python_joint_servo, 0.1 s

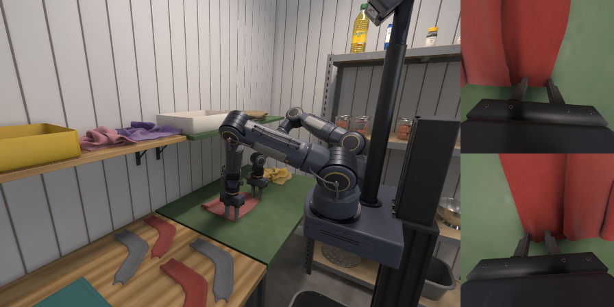R joints 11 69 23 90 -67 46 -34, 497 -114 15, 0 0 -100, 100 0 0, 31. L joints 11 66 18 92 -63 41 -37, 491 139 15, 0 0 -100, -100 0 0, 39. Torso joints 591. Base. Camera -37 904 585, 56 -79 -27, -82 -58 1
right.servo_j([0.189, 1.200, 0.401, 1.569, -1.175, 0.803, -0.586])
right.gripper.move(0.031)
left.servo_j([0.185, 1.146, 0.310, 1.611, -1.108, 0.722, -0.653])
left.gripper.move(0.039)
torso.move(0.591)
base.move(0.000, 0.000, 0.000)

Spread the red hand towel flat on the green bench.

right.servo_j([0.191, 1.209, 0.401, 1.556, -1.172, 0.806, -0.601])
right.gripper.move(0.027)
left.servo_j([0.186, 1.154, 0.311, 1.599, -1.106, 0.724, -0.661])
left.gripper.move(0.031)
